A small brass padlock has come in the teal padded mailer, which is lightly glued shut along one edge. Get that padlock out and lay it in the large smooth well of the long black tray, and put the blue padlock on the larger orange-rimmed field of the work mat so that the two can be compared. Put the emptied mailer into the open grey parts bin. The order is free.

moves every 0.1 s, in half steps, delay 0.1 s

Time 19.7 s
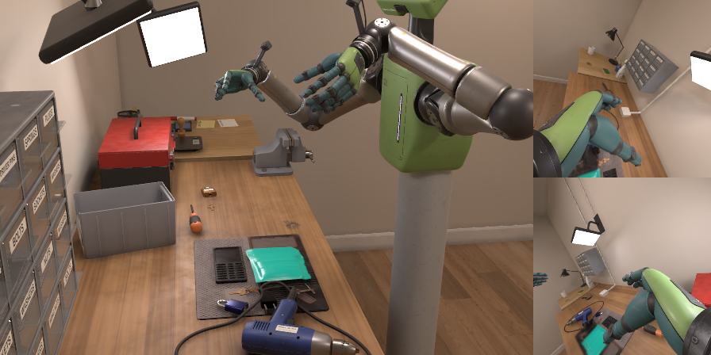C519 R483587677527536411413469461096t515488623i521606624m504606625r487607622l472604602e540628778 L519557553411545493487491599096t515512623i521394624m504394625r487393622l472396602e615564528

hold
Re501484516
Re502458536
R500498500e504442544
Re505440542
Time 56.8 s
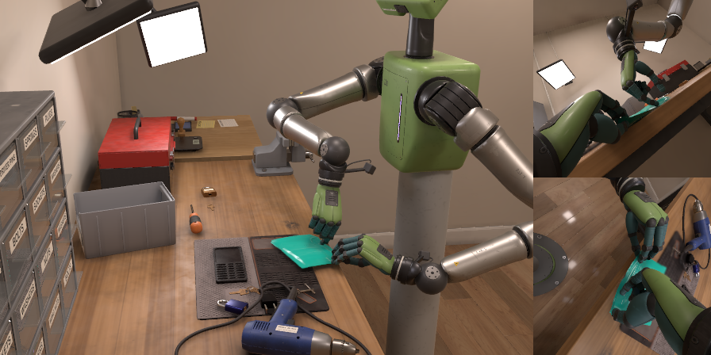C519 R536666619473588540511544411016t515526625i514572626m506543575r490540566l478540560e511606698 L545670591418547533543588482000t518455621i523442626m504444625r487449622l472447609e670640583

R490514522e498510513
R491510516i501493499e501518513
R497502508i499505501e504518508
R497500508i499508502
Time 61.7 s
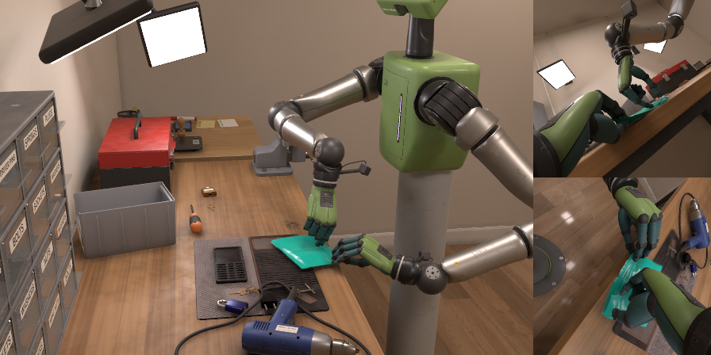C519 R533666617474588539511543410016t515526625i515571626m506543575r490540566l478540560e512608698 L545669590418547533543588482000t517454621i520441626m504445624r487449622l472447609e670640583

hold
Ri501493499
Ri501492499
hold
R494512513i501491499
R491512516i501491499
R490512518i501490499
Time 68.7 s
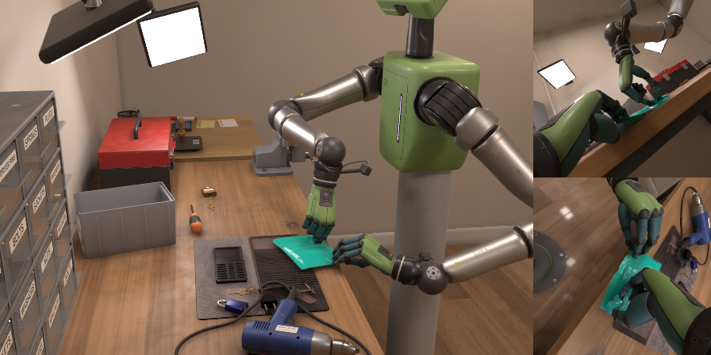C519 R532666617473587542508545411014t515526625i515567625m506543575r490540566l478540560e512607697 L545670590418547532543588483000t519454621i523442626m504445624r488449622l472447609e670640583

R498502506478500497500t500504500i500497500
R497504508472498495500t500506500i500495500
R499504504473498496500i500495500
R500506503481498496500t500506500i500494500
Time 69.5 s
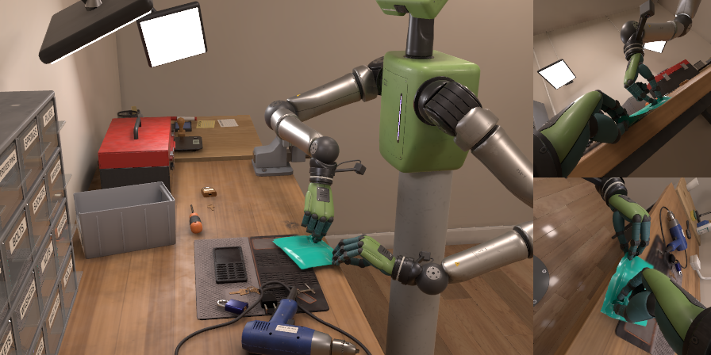C519 R532667617476595521511524403000t515537625i516558626m506543575r490540566l478540560e510609709 L545670590418547532543588483000t519454621i523442626m504445624r488449622l472447609e670640583

R501504496t500506499i501494499e501498496
Rt500508499i501493499e501500498
Ri501493498
Rt500502499
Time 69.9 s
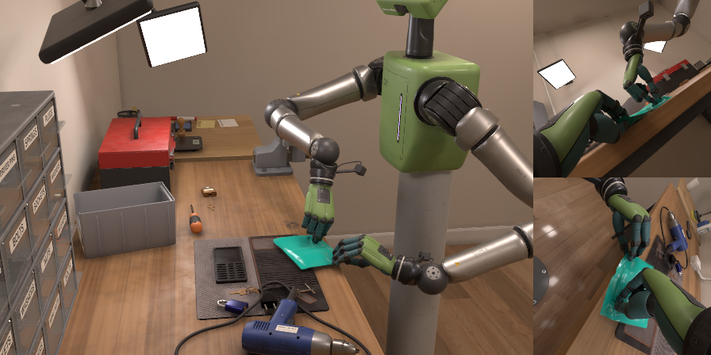C519 R532668617476595521511524403000t515540625i516554626m506543575r490540566l478540560e510609708 L545670590418547532543588483000t519454621i523442626m504445624r488449622l472447609e670640583

Rt501507498i501493498m500500499
Rt502517493i503483494m500500497r500500498l501500498
Rt503527489i505475489r500500497
Rt503529486i505472486m500500497l501500497
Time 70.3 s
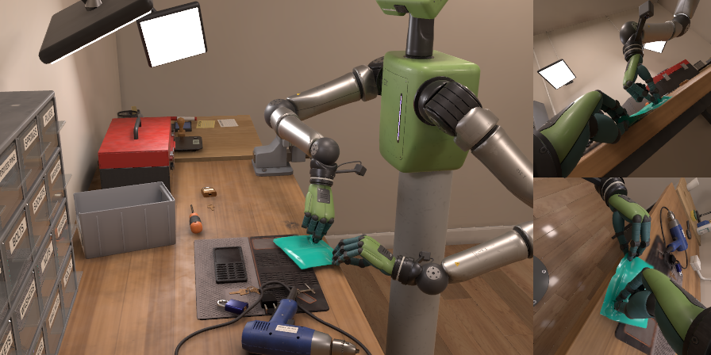C519 R532668617476595521511524403000t515540625i518552626m506543572r490540564l479540558e509609708 L545670590418547532543588483000t519454621i523442626m504445624r488449622l472447609e670640583

Rt503529487m500500497r500500497
Ri505474487m500500497r500500497l501500498
Rt509522490i504483490m500500497l500500498 Lt500477488
Rt509517492i502489493m500500497r500500497l500500498
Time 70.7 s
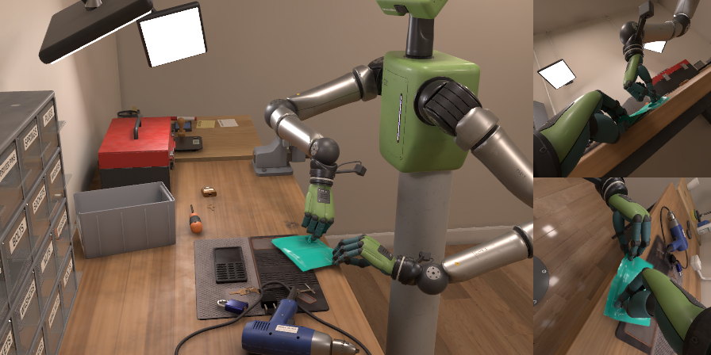C519 R532668617476595521511524403000t509551621i519538620m506544570r490540561l479540556e510609708 L545670590418547532543588483000t519454621i523442626m504445624r488449622l472447609e670640583

R500498497i502490494m500500498
R499484494507500500500t508507497i500499499m500499500r500501500
R500472490516502501500t507489502i498516504m500500502r500500502l500500502
R499474480522502503500t504477503i496527505r500501505
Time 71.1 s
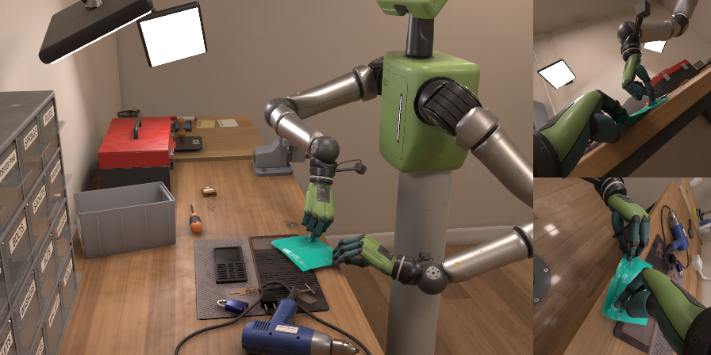C519 R532666616476594524510527404000t509551620i519539620m506544569r490540560l479540554e509608707 L545669590418547532543588482000t519454622i523441626m504445624r488449622l472447609e670640583

R498484474522500503500i497524505m500500502
R498496472519500501500t504478505i496525506m500499505l500500502
R499504477516502501500t505489502i499512502m500500502r500500502
R499514487i499505501m500500502l500500502
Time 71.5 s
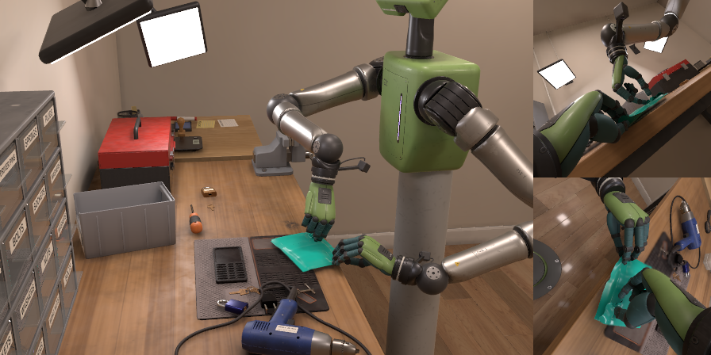C519 R531663611475588540509543410011t513528624i515565625m506543573r490541565l478540557e512602692 L545670590418547532543588483000t519454622i523441626m504445624r488449622l472447609e670640583

R499520494504500501500m500500501
R500520497r500500501l500500501e507520497
R501516498e506526502
Ri500501500l501500501e504518505
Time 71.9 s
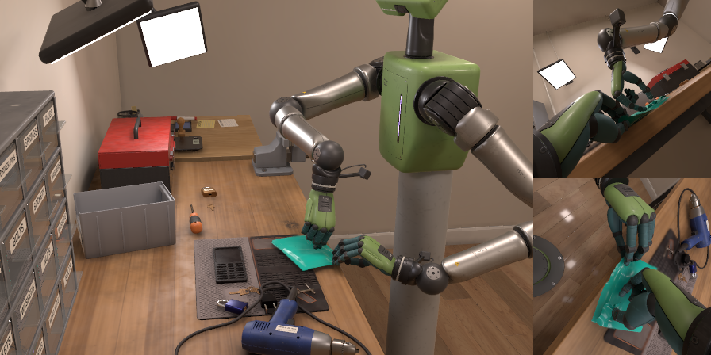C519 R531666610475587542509545411013t515526624i515566625m506543574r490541566l478540559e513604691 L545670590418547532543588483000t519454622i523441626m504445624r488449622l472447609e670640583

R499506502i500503500
R499506502500500500500
Ri499505500
hold
R497506505i499506501
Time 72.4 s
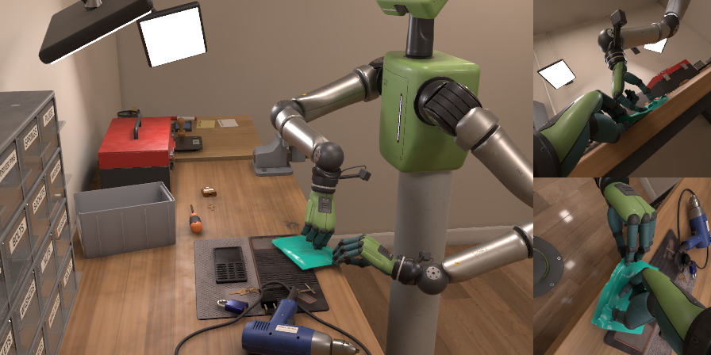C519 R531667610474588541509544411013t515526624i516564624m506543574r490541566l479540559e514606691 L545670590418547532543588482000t519454622i523441626m504445624r488449622l472447609e670640583

R494506508i499506502
R492506511i499507502
R489506512502502501500 Lm500508497
R486508512502504501500i499506501
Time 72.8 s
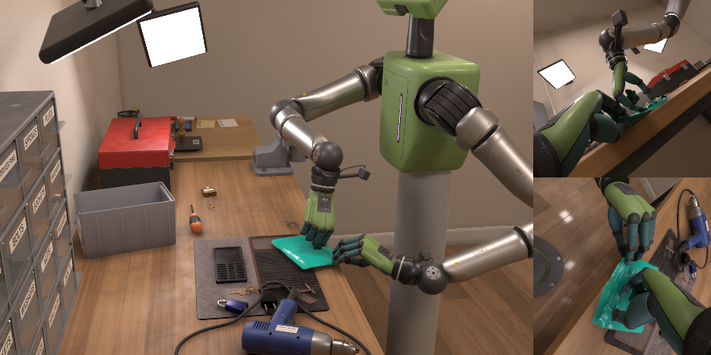C519 R531667611475588540509544411014t515526624i515566625m506544574r490541566l479540559e513606692 L545669590418547532543588482000t519454622i523441626m504445624r487449622l472447609e670640583

R486510512i499506501 Lr500501500
R488508514503504500500 Li496521492l500501500
R485510514 Lt500477488
R485510514502504501500 Li497521491
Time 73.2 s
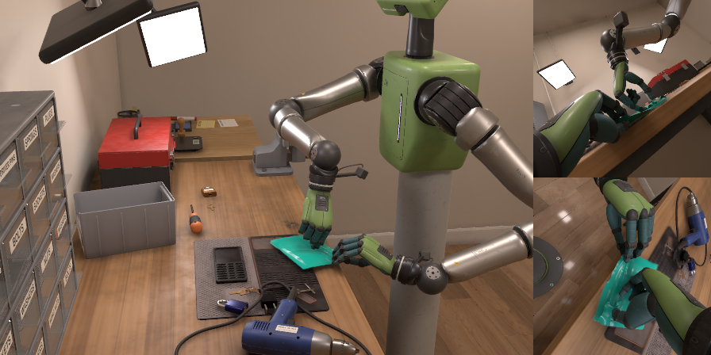C519 R530667612475588541508544410015t515526624i515568625m506544574r490541566l479540559e513606694 L545670590418547532543588482000t518454622i523441626m504446625r487450622l472448609e670640583

R485510514 Lt502476488i500522491
R484510516503504502500 Lm501508496r500501500
R483510517i499503501
R483510517504504501500i499502501 Lt501476487l501501500
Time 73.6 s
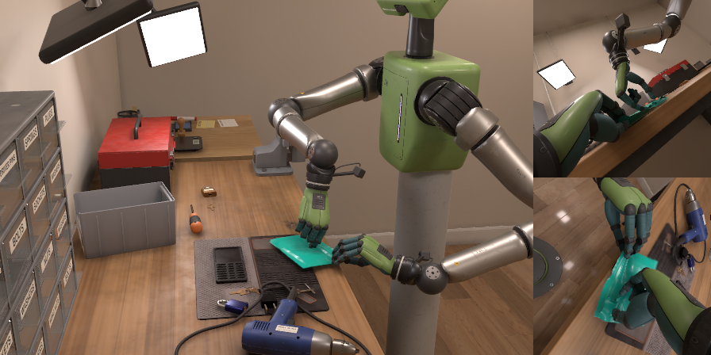C519 R528666613476588540506543410016t515526624i515570625m506544574r490541566l479540559e512605696 L545669590418547533543588482000t519453622i521441627m504446625r487450622l472448609e670640583

R483510517504504501500i499500501
R481510516
R480512518505506503500i499497500
R480510518i499497500
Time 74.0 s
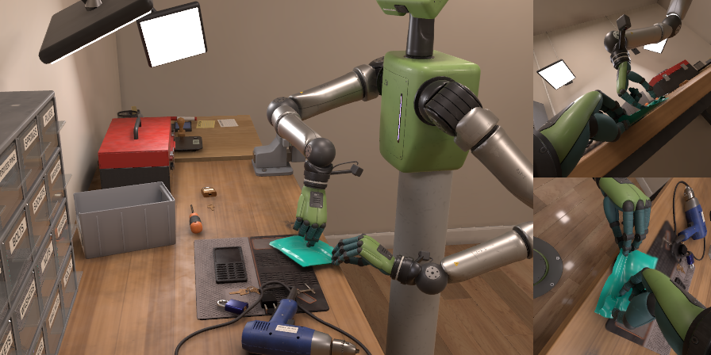C519 R527666615477589540506543410017t515526624i515571626m506543574r490541566l479540559e511605697 L545669590418547533543588482000t519453622i522440627m504446625r487451622l473449609e669640583

R480510518i499496499
Ri498494499
R482512515506506502500i498492499
Ri499491499
